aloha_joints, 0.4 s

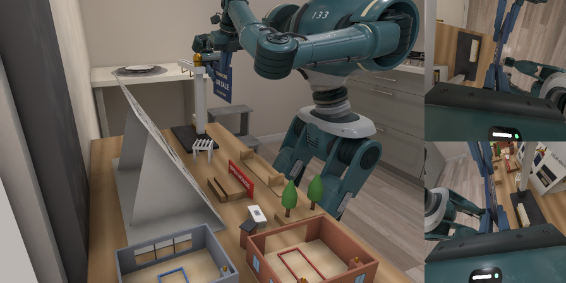R joints 81 90 -93 123 -36 56 -81, 330 -213 193, 1 87 -50, 100 -1 0, 12. L joints 82 -1 -67 101 -97 95 8, 331 -137 239, 0 -33 -94, -100 1 0, 4. Torso joints 437. Base. Camera 722 765 394, -33 -86 -40, -93 36 -1
[1.429, -0.013, -1.176, 1.770, -1.693, 1.654, 0.147, 0.04, 1.418, 1.572, -1.615, 2.145, -0.630, 0.975, -1.409, 0.11, 0.437, 0.000, 0.000, 0.000]

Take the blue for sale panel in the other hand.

[1.429, -0.013, -1.176, 1.770, -1.693, 1.654, 0.147, 0.00, 1.418, 1.572, -1.615, 2.145, -0.630, 0.975, -1.410, 0.00, 0.437, 0.000, 0.000, 0.000]
